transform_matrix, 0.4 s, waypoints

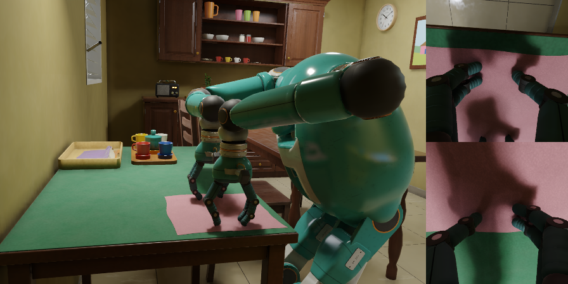R 391 108 797, 1 0 -100, 100 9 1, 43, tips 0 -31 145, 12 30 146, -12 30 147. L 368 291 797, 0 1 -100, 100 9 0, 43, tips 0 31 146, 12 -29 147, -12 -29 147. Base. Camera 531 1032 1105, -15 -97 -17, -99 15 4
right matrix: -0.093 0.996 0.009 0.391 0.996 0.093 -0.004 0.108 -0.005 0.009 -1.000 0.797; gripper: 0.043; thumb: 0.000 -0.031 0.145; index: 0.012 0.030 0.146; middle: -0.012 0.030 0.147
left matrix: -0.090 0.996 -0.001 0.368 0.996 0.090 0.011 0.291 0.011 0.000 -1.000 0.797; gripper: 0.043; thumb: 0.000 0.031 0.146; index: 0.012 -0.029 0.147; middle: -0.012 -0.029 0.147
base: 0.000 0.000 0.000

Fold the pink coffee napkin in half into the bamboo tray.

right matrix: -0.092 0.996 0.012 0.391 0.996 0.092 -0.005 0.108 -0.006 0.011 -1.000 0.794; gripper: 0.035; thumb: 0.000 -0.027 0.145; index: 0.012 0.026 0.146; middle: -0.012 0.025 0.147
left matrix: -0.090 0.996 0.010 0.368 0.996 0.090 0.004 0.291 0.003 0.010 -1.000 0.795; gripper: 0.032; thumb: 0.000 0.025 0.146; index: 0.012 -0.025 0.147; middle: -0.012 -0.025 0.147
